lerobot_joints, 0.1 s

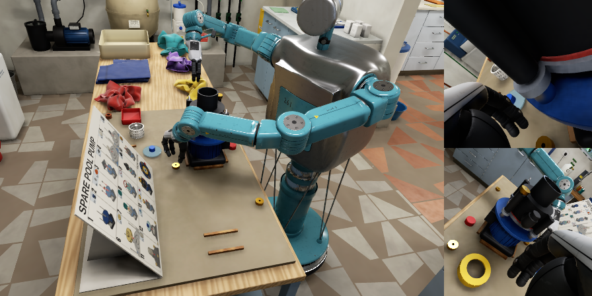R joints 135 104 -105 121 116 -82 -39, 346 -389 214, 0 0 -100, 51 86 0, 31, tips 15 23 125, 24 70 126, 6 70 125. L joints 88 -5 -80 46 95 -58 -37, 583 -110 76, 0 0 -100, -17 98 0, 35, tips 16 -22 124, 24 -72 126, 7 -72 125. Torso joints 245. Base. Camera 954 649 735, -48 -65 -59, -83 55 7
{"right_j1.pos": 135.2, "right_j2.pos": 104.3, "right_j3.pos": -104.7, "right_j4.pos": 120.8, "right_j5.pos": 116.5, "right_j6.pos": -81.8, "right_j7.pos": -38.9, "right_grip.pos": 33, "right_thumb_x.pos": 15.2, "right_thumb_y.pos": 23.4, "right_thumb_z.pos": 124.8, "right_index_x.pos": 23.9, "right_index_y.pos": 69.9, "right_index_z.pos": 125.6, "right_middle_x.pos": 6.4, "right_middle_y.pos": 69.6, "right_middle_z.pos": 125.4, "left_j1.pos": 88.0, "left_j2.pos": -4.7, "left_j3.pos": -80.0, "left_j4.pos": 45.5, "left_j5.pos": 94.7, "left_j6.pos": -58.0, "left_j7.pos": -37.1, "left_grip.pos": 37, "left_thumb_x.pos": 15.6, "left_thumb_y.pos": -21.6, "left_thumb_z.pos": 124.4, "left_index_x.pos": 24.2, "left_index_y.pos": -71.8, "left_index_z.pos": 125.6, "left_middle_x.pos": 6.5, "left_middle_y.pos": -72.3, "left_middle_z.pos": 125.4, "t1.pos": 244.8, "forward.pos": 0.0, "left.pos": 0.0, "turn_left.pos": 0.0}

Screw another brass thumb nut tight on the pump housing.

{"right_j1.pos": 135.2, "right_j2.pos": 104.3, "right_j3.pos": -104.7, "right_j4.pos": 120.8, "right_j5.pos": 116.5, "right_j6.pos": -81.8, "right_j7.pos": -38.8, "right_grip.pos": 33, "right_thumb_x.pos": 15.5, "right_thumb_y.pos": 23.7, "right_thumb_z.pos": 124.5, "right_index_x.pos": 23.2, "right_index_y.pos": 69.3, "right_index_z.pos": 125.1, "right_middle_x.pos": 6.4, "right_middle_y.pos": 69.7, "right_middle_z.pos": 125.5, "left_j1.pos": 85.6, "left_j2.pos": -6.3, "left_j3.pos": -80.1, "left_j4.pos": 43.1, "left_j5.pos": 93.8, "left_j6.pos": -56.3, "left_j7.pos": -38.8, "left_grip.pos": 37, "left_thumb_x.pos": 15.6, "left_thumb_y.pos": -21.8, "left_thumb_z.pos": 124.4, "left_index_x.pos": 24.3, "left_index_y.pos": -71.8, "left_index_z.pos": 125.6, "left_middle_x.pos": 6.6, "left_middle_y.pos": -72.2, "left_middle_z.pos": 125.4, "t1.pos": 244.7, "forward.pos": 0.1, "left.pos": 0.0, "turn_left.pos": 0.0}
